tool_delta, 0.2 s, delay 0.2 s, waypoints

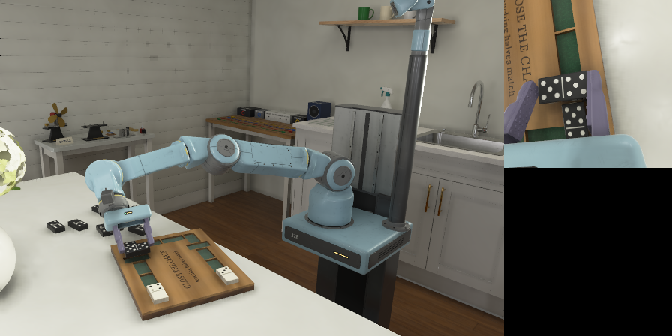R -279 437 852, 39 64 -66, -88 5 -47, 55. Base. Camera 488, 1 27 96, 100 -3 0

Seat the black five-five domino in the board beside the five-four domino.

R490501508499500499497 B500500500
